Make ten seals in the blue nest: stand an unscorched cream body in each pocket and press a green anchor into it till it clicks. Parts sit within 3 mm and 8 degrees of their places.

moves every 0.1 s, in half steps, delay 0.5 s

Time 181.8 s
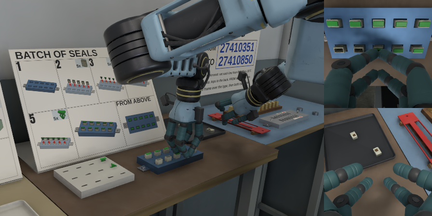C516 R558575510469564570592500540037t519474611i519527611m481517631r481483631e624518525 L521586461500600500573500568000t518508630i519493631m481494630r481506630e493517391

L501494497t500497499i500505497m500504498r500496498
L501486497t500501500i500498499m500498500r500503500
L498478496t500502501i500496501m500496501r500505501
L485472491496500502500i500496501
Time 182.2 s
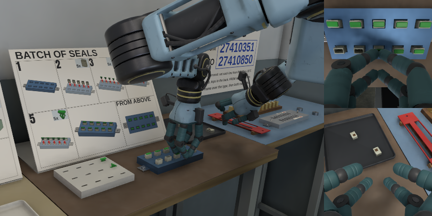C516 R558575510469564570592500540037t519474611i519527611m481517631r481483631e624518525 L521586461499600501573500568000t518508630i519494631m481494630r481506630e493517392

L468472481492500508500
L437476470485498515500r500501500e488480497
L413480459477498523500e487476495
L397488453472498527500
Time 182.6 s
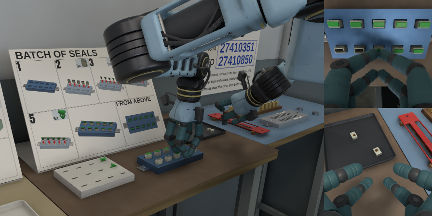C516 R558576510469565570592500540037t519474611i519527611m481517631r481483631e624518525 L521585461499600500573500568000t518509630i519493630m481493630r481507631e493517391

L393494448470498530500
L393504448467498534500
L398512450467498534500
L418518461470500530500
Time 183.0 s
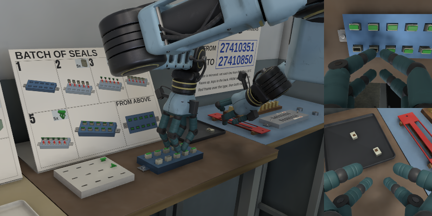C516 R558575510469564570592500540037t519474611i519527611m481517631r481483631e624518525 L512581457492599493572510568004t518510631i519490631m481490631r481510631e491513390

L442520472476500525500
L472514486484500518500
L488508492
L498502496
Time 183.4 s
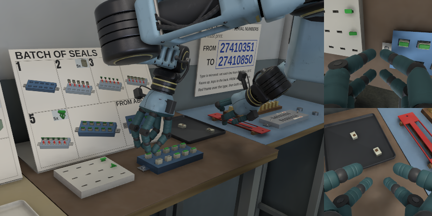C516 R558575510469564570592500540037t519474611i519527611m481517631r481483631e624518525 L496581450478595477568532566004t518510631i519490631m481490631r481510631e489510390

hold
hold
L498510494503502501500
L495520489
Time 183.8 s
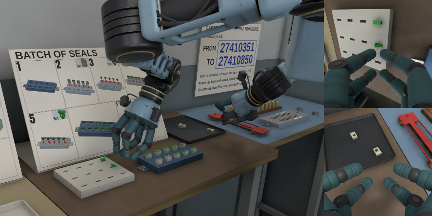C516 R558575510469564570592500540037t519474611i519527611m481517631r481483631e624518525 L486583445465587465563549560004t518510631i519490631m481490631r481510631e491509394

L493526488
L493522488
L494516492
L495512493
hold
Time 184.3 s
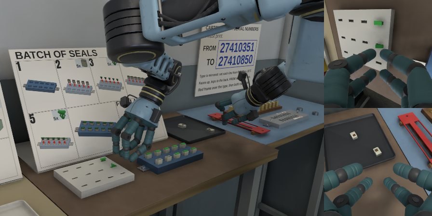C516 R558575510469564570592500540037t519474611i519527611m481517631r481483631e624518525 L486584445464586465562550560004t518510631i519490631m481490631r481510631e491509394

hold
hold
Lt500495500i500505500m500505500r500495500
hold
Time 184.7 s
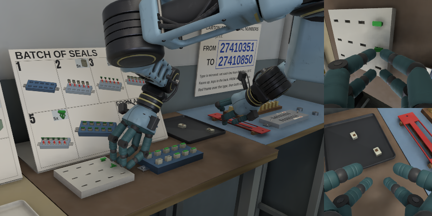C516 R558575510469564570592500540037t519474611i519527611m481517631r481483631e624518525 L484588444464587465562550560004t518510631i519490631m481490631r481510631e491511393

Lt500495500i500506500m500505500r500495500
Lt500498499i500504498m500504498r500496498
Lt500495497i500509496m500508496r500492496
Lt500492495i500514493m500513493r500487493
Lr500488494
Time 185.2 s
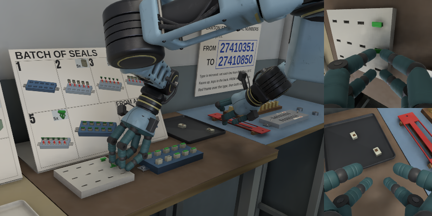C516 R558575510469564570592500540037t519474611i519527611m481517631r481483631e624518525 L484589443464587465562550560003t518509631i519490631m481491631r481509631e491511393

hold
L501500497
L501496497m500511494
L504490498
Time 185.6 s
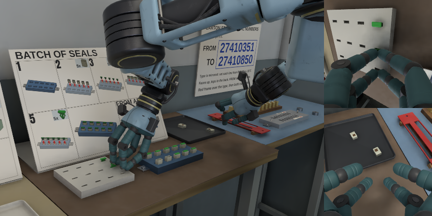C516 R558575510469564570592500540037t519474611i519527611m481517631r481483631e624518525 L484589443464587466562550560000t518507631i519492632m481494631r481506631e491511393

L504482500
L505478502
L505478502
L507478501502500499500
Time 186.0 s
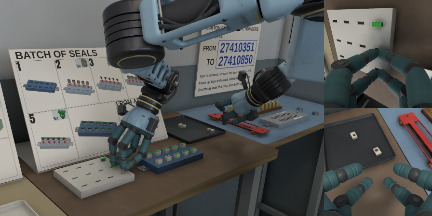C516 R558575510469564570592500540037t519474611i519527611m481517631r481483631e624518525 L484589443464587465562550560000t518507631i519492632m481494631r481506631e491511393

L517470504506500493500
L533460510513500486500
L566456522524500475500
L597458532534500463500
